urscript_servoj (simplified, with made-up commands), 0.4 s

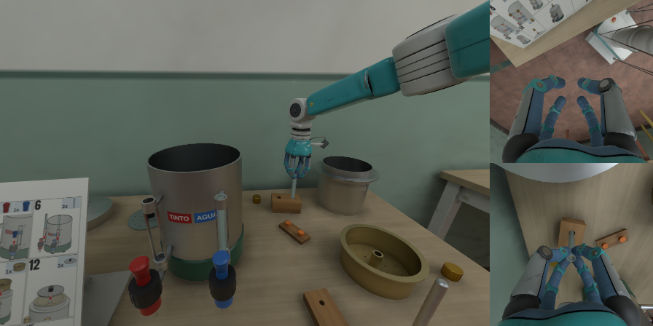R joints 68 55 -86 46 -77 68 70, 560 -487 136, 1 1 -100, -37 93 1, 7, tips 0 -10 122, 10 0 122, 0 10 122, -11 0 122. L joints 61 88 -49 125 -80 92 -42, 354 352 332, 0 -1 -100, -10 -100 1, 30, tips 0 22 123, 22 0 123, 0 -22 123, -22 0 123. Torso joints 502. Base. Camera 156 -47 396, 80 -48 -35, -51 -86 0
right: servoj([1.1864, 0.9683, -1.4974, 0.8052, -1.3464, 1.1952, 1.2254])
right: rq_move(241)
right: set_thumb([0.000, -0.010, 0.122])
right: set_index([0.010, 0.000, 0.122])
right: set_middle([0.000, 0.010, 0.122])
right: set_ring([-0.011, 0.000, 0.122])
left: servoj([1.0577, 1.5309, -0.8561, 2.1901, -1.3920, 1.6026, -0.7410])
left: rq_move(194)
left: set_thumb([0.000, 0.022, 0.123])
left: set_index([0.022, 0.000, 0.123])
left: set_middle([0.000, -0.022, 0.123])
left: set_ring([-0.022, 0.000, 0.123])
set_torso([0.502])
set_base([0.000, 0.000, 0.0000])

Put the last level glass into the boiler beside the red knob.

right: servoj([1.1899, 0.9732, -1.4975, 0.8132, -1.3470, 1.1979, 1.2296])
right: rq_move(255)
right: set_thumb([0.000, 0.016, 0.101])
right: set_index([-0.028, 0.000, 0.087])
right: set_middle([0.000, -0.026, 0.089])
right: set_ring([0.027, 0.000, 0.088])
set_base([0.000, 0.000, -0.0006])
